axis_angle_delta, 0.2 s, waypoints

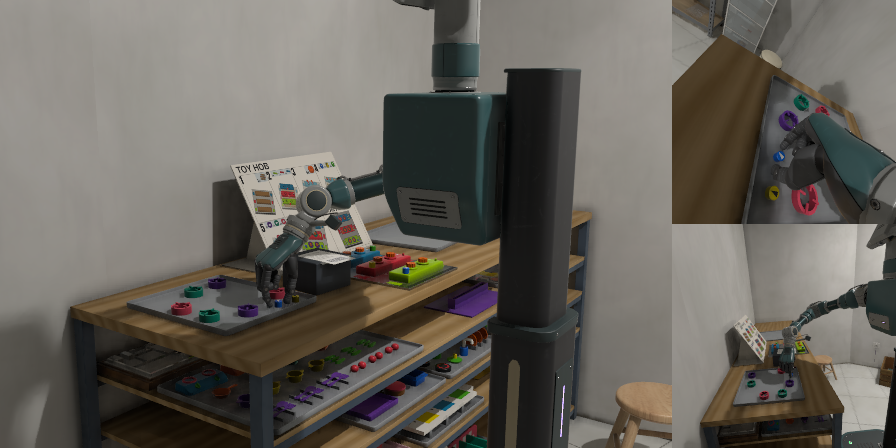R 492 -76 19, -1 0 -100, 30 95 -1, 14, tips 15 26 125, 15 67 125, 6 43 74, -10 40 66, -21 39 59. Base. Camera -500 1061 484, 58 -79 -20, -80 -59 0

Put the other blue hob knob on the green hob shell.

position: 0.0 0.0 0.0; gripper: 0.6; thumb: 0.0 0.6 0.0; index: 0.0 -0.5 0.0; middle: 0.0 0.0 0.0; ring: 0.0 0.0 0.0; little: 0.0 0.0 0.0
base: 0.0 0.0 0.0
